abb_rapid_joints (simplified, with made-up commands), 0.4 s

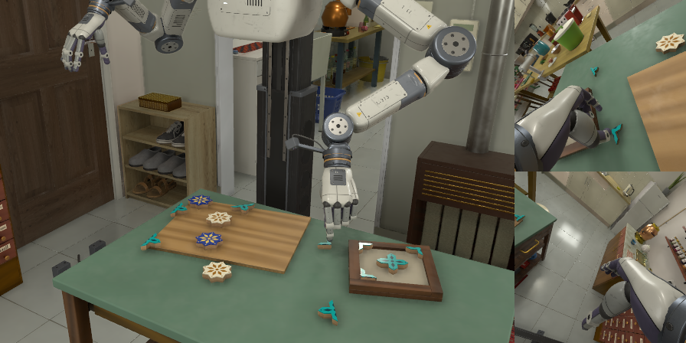R joints -33 37 46 144 56 -86 9, 318 -396 329, 0 0 -100, 100 0 0, 96, tips 15 -12 123, 21 106 124, 4 106 125, -13 107 122, -28 104 102. L joints -10 62 -37 111 -2 -57 93, 372 388 60, 0 0 -100, -87 -50 0, 24, tips 15 -19 124, 15 -74 125, 7 -43 74, -10 -40 66, -21 -39 59. Torso joints 770. Base. Camera 1331 804 631, -78 -49 -39, -54 84 1
T_ROB_R: MoveAbsJ [-32.5,37.2,46.4,143.8,55.8,-86.2,8.6], v10, fine, tool0;
T_ROB_R: g_MoveTo 96.0;
T_ROB_R: Set_thumb [14.9,-12.0,123.1];
T_ROB_R: Set_index [21.1,105.6,124.2];
T_ROB_R: Set_middle [3.9,106.3,125.3];
T_ROB_R: Set_ring [-12.6,106.7,121.6];
T_ROB_R: Set_little [-28.1,104.4,102.2];
T_ROB_L: MoveAbsJ [-10.5,61.9,-37.0,110.7,-1.7,-56.9,92.9], v10, fine, tool0;
T_ROB_L: g_MoveTo 24.3;
T_ROB_L: Set_thumb [15.2,-19.4,123.8];
T_ROB_L: Set_index [14.9,-74.1,125.1];
T_ROB_L: Set_middle [6.6,-43.5,74.1];
T_ROB_L: Set_ring [-10.2,-40.0,66.2];
T_ROB_L: Set_little [-21.2,-39.4,59.4];
Set_torso [770.4];
Set_base [0.0,0.0,0.0];

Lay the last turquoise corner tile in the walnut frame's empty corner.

T_ROB_L: MoveAbsJ [-11.0,58.2,-38.0,110.1,-4.8,-59.0,93.5], v80, fine, tool0;
T_ROB_L: Set_thumb [15.3,-19.4,123.8];
T_ROB_L: Set_index [14.8,-74.1,125.1];
T_ROB_L: Set_middle [6.6,-43.5,73.8];
T_ROB_L: Set_ring [-10.2,-39.9,66.2];
T_ROB_L: Set_little [-21.5,-39.4,58.8];
